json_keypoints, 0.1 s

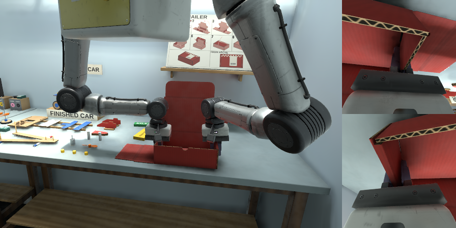R 322 -141 40, 7 -11 -99, -50 86 -13, 13. L 211 54 20, 2 -1 -100, -50 86 -2, 3. Base. Camera -369 -450 395, 76 59 -28, 62 -78 4
{"right": {"points": [314.1, -127.2, 158.7, 330.3, -154.9, 41.8, 313.9, -126.5, 37.5]}, "left": {"points": [208.4, 55.9, 140.2, 204.9, 64.3, 20.0, 216.3, 44.7, 20.4]}, "base": [0.0, 0.0, 0.000]}

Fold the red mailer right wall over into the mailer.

{"right": {"points": [311.5, -124.5, 156.2, 326.4, -150.8, 39.6, 316.5, -133.7, 36.2]}, "left": {"points": [208.6, 53.6, 136.4, 203.8, 62.8, 16.4, 213.9, 45.6, 16.4]}, "base": [0.2, -0.1, 0.000]}
